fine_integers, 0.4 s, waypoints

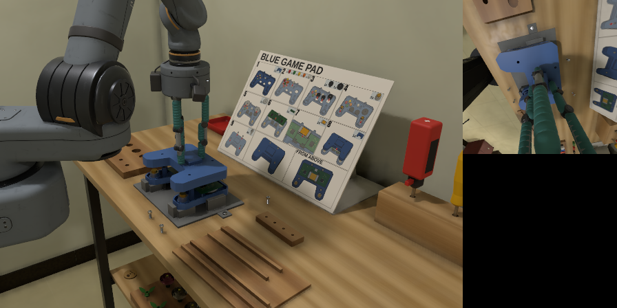R 426 163 100, -1 0 -100, 77 63 0, 42. Base. Camera 135 -668 486, 39 82 -41, 90 -43 0
42575,16297,10006,-13412,-28318,-16,4245,0,0,0

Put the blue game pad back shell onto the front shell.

42881,16185,9104,-13292,-28375,-16,3421,2,-23,4
